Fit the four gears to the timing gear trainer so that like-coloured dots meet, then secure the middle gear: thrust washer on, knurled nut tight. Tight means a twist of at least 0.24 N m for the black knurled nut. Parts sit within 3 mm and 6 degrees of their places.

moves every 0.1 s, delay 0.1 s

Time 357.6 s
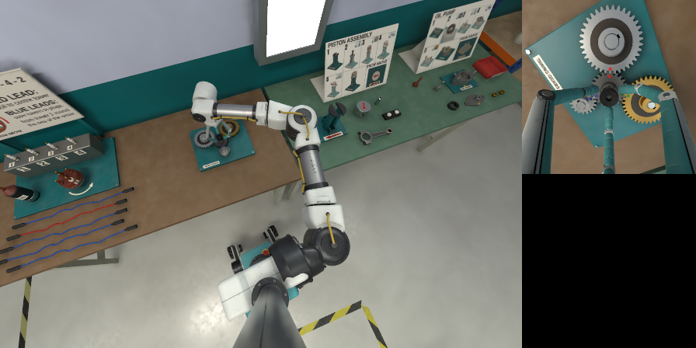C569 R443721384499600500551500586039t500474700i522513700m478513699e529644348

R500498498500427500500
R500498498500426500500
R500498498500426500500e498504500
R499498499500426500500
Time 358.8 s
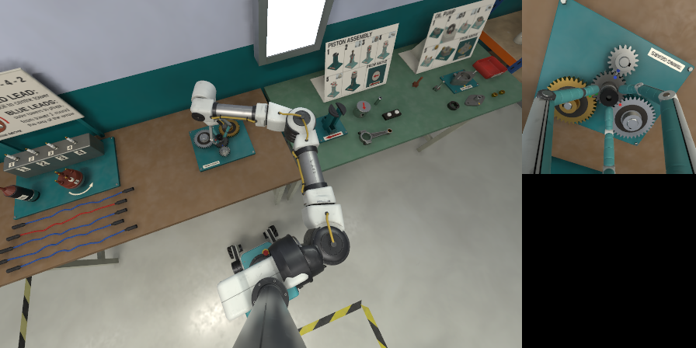C569 R443721384500600500407500464039t500474700i522513700m478513699e528647348

R499499499500426500500
R499499499500426500500
R500499498501427500500e498502501
R500499498501427500500
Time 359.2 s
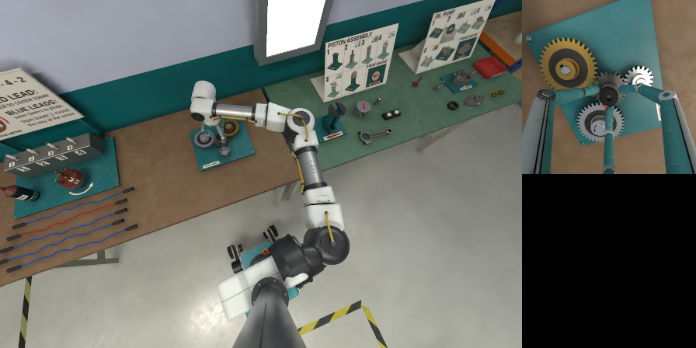C569 R443721384500600500464500407039t500474700i522513700m478513699e528648349

R500498499501427500500
R500498499500427500500e500502500
R500499499500427500500t500506500i495497500m504498500
R499498498500427500500
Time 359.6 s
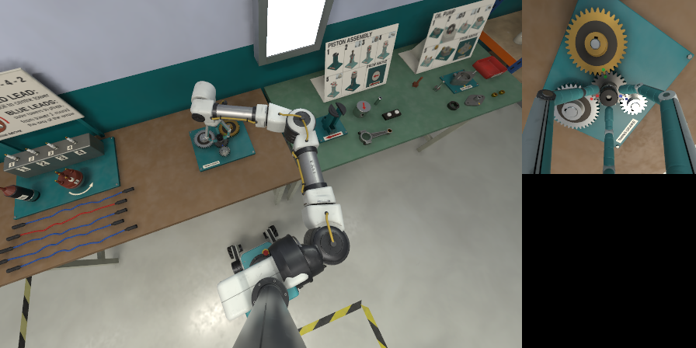C569 R443721384500600500545500410039t500474700i522513700m478513699e528649349

R499498498500439500500
R500499498500462500500t500504498i495497498m504497499
Rt500509497i489493496m510494497
Ri489493496
